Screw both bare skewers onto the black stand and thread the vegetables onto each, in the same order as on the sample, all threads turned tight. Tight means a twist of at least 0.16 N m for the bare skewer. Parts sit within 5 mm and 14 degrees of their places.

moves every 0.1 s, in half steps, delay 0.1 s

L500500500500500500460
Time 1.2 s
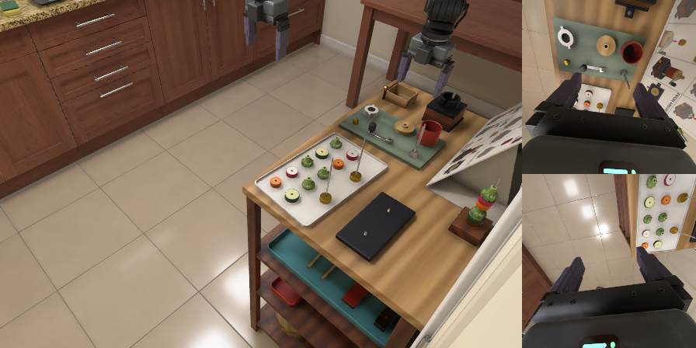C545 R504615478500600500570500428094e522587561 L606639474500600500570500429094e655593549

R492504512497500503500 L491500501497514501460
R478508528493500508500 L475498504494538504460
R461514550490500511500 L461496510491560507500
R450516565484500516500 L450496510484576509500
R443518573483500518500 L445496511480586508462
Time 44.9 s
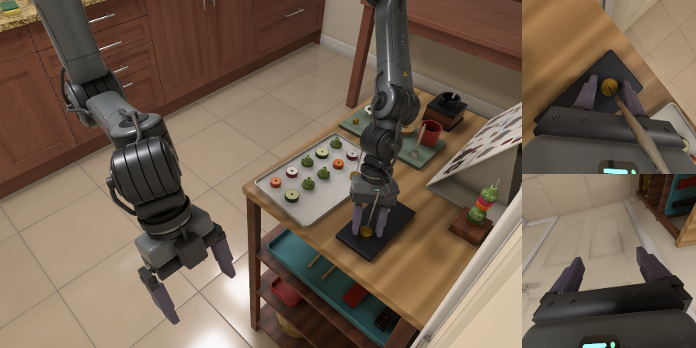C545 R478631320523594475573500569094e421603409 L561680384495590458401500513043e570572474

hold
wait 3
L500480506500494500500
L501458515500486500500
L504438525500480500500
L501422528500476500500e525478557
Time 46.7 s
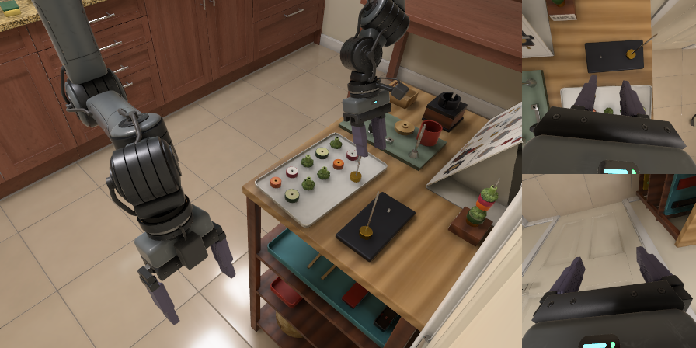C545 R478631320523594476573500569094e422603409 L564645418522590463415500447043e579557512

L506498563502474501500
L504498537502484501500
L503500516500492500500
hold
hold
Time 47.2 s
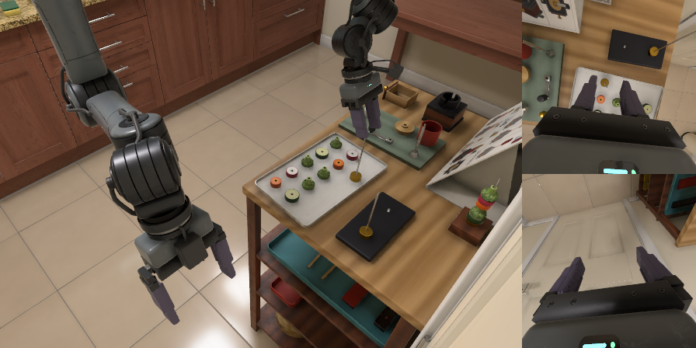C545 R478631320523594475573500569094e422603409 L566644433529591469428500430043e578553522

L500500500
hold
hold
L502524501
L502552501
L500574500
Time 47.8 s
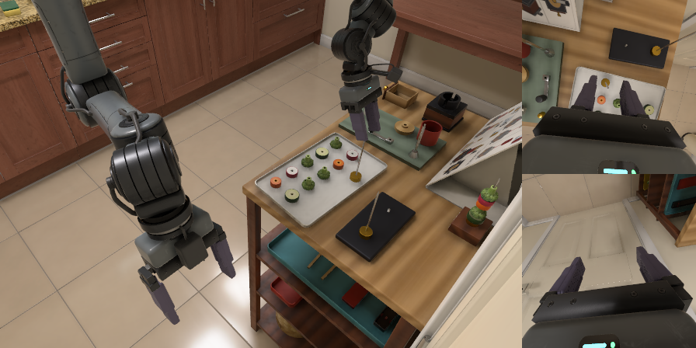C545 R478631320523594475573500569094e421603409 L566648433529591469428500430043e578554522

L500590500
L499596502
L499594502e486542468
L500582500
L501566498
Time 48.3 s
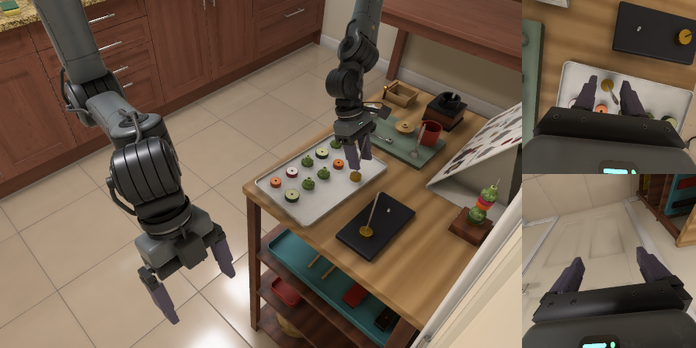C545 R478631320523594475573500569094e421603409 L566671433529591470428500430043e574564516

L499550502
L499532502
L500516500
hold
L500500500
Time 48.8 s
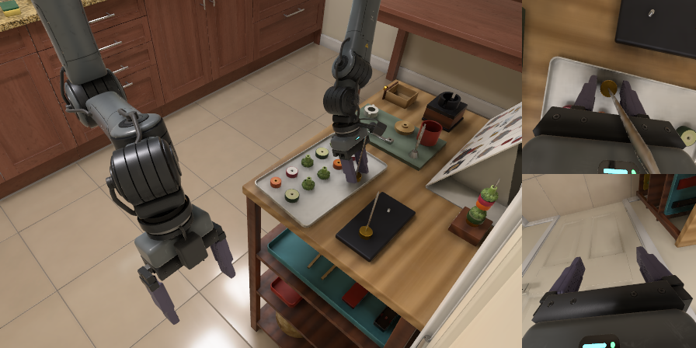C545 R478631320523594475573500569094e421603409 L566683433529591469428500430043e571570512

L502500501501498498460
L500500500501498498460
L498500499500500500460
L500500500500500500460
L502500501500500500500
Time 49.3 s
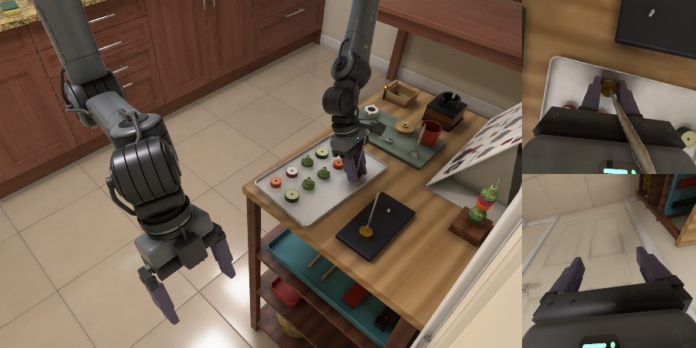C545 R478631320523594475573500569094e421603409 L566683433530590470429500430029e571570512

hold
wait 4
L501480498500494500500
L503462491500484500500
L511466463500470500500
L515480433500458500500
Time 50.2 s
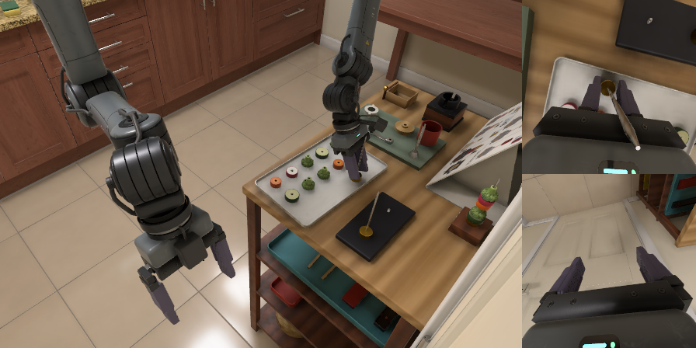C545 R478631320523594476573500569094e421603409 L566679432532590471433500426030e571569513

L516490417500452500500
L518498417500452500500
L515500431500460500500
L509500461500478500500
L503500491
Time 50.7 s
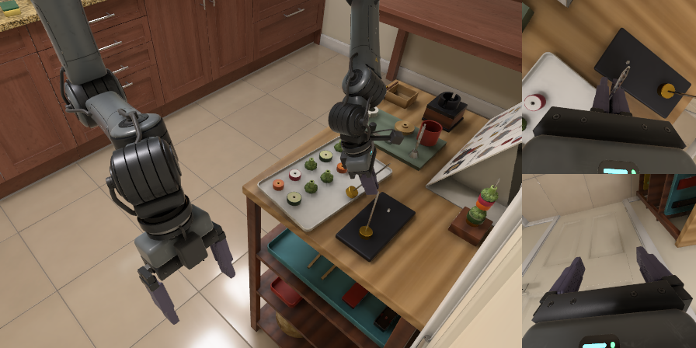C545 R478631320523594475573500569094e421603409 L571676414540590485465500406008e563582496

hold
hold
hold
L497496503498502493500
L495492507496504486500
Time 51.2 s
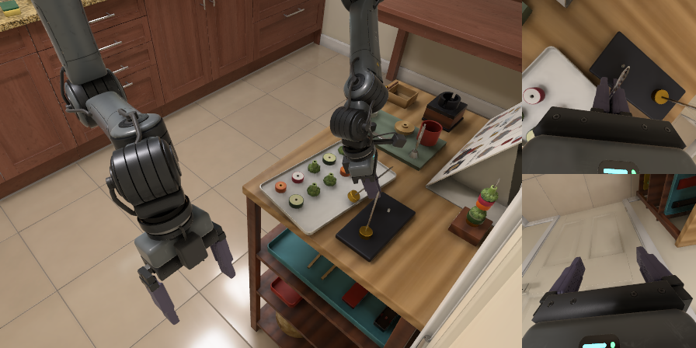C545 R478631320523594475573500569094e421603409 L571676411541590487471500404008e562583495

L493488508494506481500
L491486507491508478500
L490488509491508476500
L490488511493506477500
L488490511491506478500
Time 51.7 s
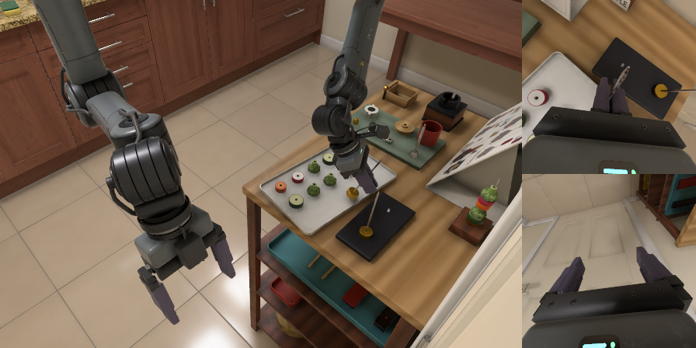C545 R478631320523594475573500569094e421603409 L569673414556580479465500406008e569576492

L490494511491508478500
L489496513491508478500
L489496513493506478500
L490500511494506481500
L495502509494504485500
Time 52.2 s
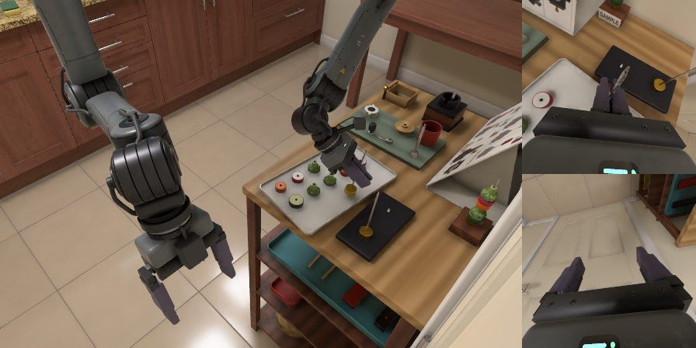C545 R478631320523594475573500569094e421603409 L567671416568566469459500409008e572569475

L498506506496502492500
L499510502
hold
hold
hold
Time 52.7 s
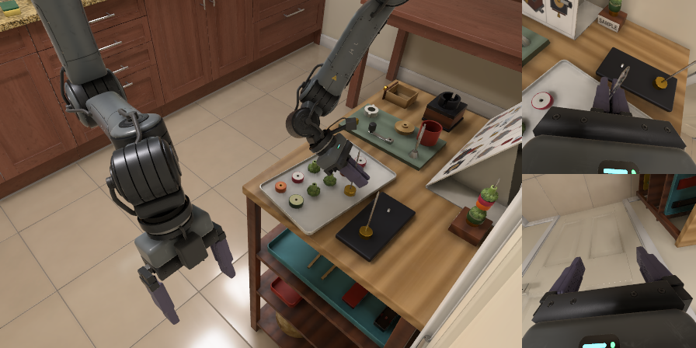C545 R478631320523594475573500569094e421603409 L566673418573559465457500410008e570570468

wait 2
L500504500
hold
L498502499
L498502499500500500536
hold
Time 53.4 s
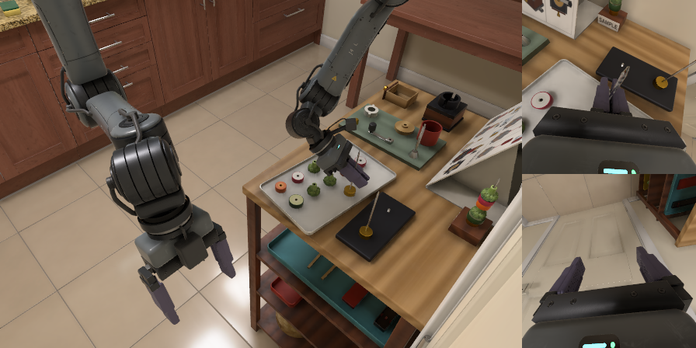C545 R478631320523594475573500569094e421603409 L566673418573559465457500410008e570570468

hold
hold
hold
hold
hold
hold
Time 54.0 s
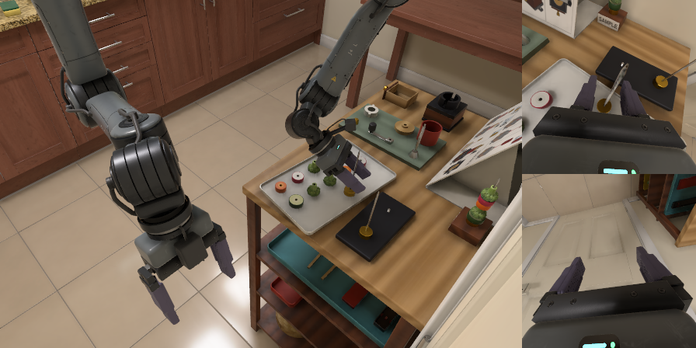C545 R478631320523594475573500569094e421603409 L565673418573559465457500410044e569570468

L500502500
L497504503504500508500
L490508505509500518500
L487510508511500523500
L484510509512500525500
L483510507514500528500
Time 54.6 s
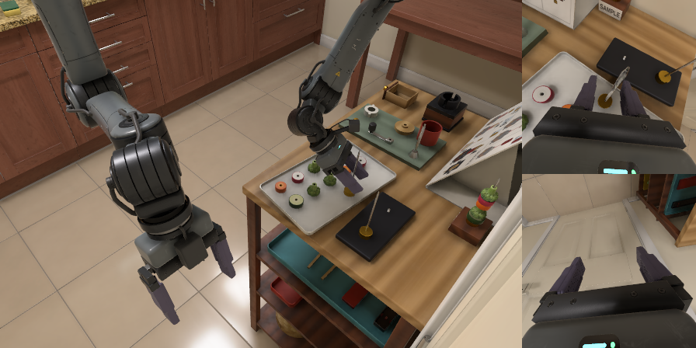C545 R478631320523594476573500569094e421603409 L564675419566568469457500410044e572571477

L485510507513500530500
L485510507513500530500
L487508508512500527500
L488506504509500522500
L492504504507500515500
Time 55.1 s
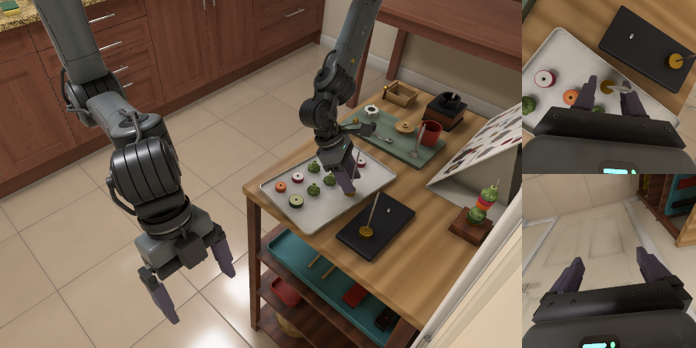C545 R478631320523594476573500569094e421603409 L559677421547585478457500410044e569576497

L497502503506500508500
hold
hold
hold
hold
L503510497
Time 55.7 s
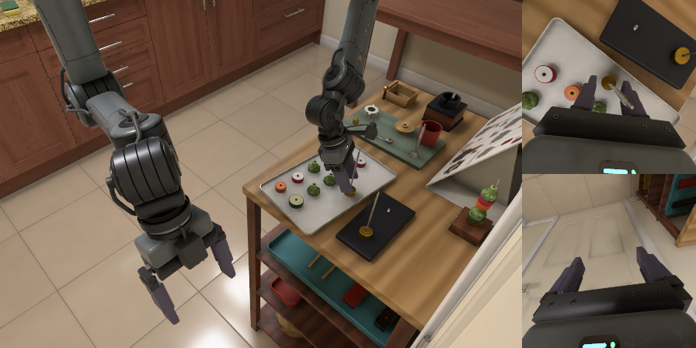C545 R478631320523594475573500569094e421603409 L558678422538591482457501410044e567578500

L508520496497500501500
L508520496
L507518498
L503510497
hold
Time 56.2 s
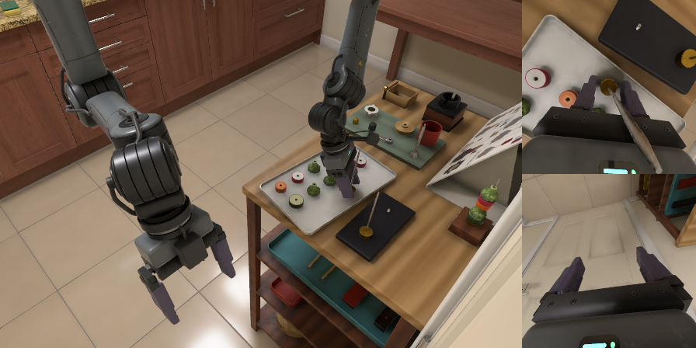C545 R478631320523594475573500569094e421603409 L560683421538591481457499410044e566579498

hold
L500500500500500500460
L500500500500500500460
L500500500500500500460
hold
L500500500500500500470
hold
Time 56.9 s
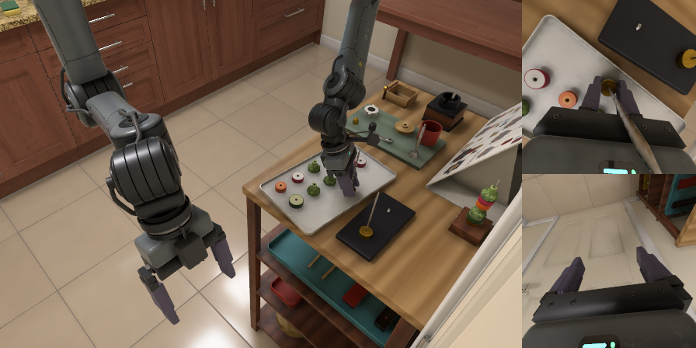C545 R478631320523594475573500569094e421603409 L560683421538591481457499410029e566579498

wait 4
L503480499500498500500
L506462494500492500500
L525464471500482500500
L540478444500472500500
L547488432501468498500
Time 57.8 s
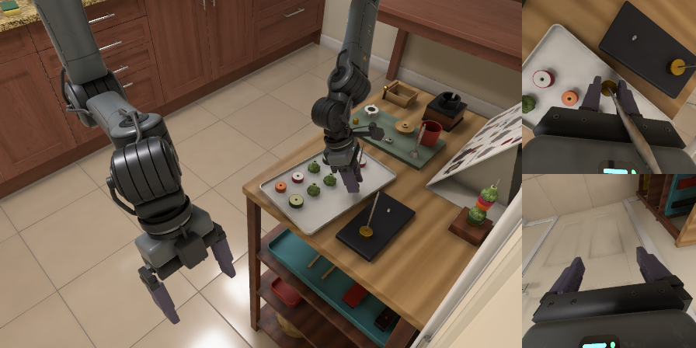C545 R478631321523594476573500569094e421603409 L562677418539591484463499407029e566579498

L545496437503472499500
L535498455500480500500
L522498472500486500500
L508500488
hold
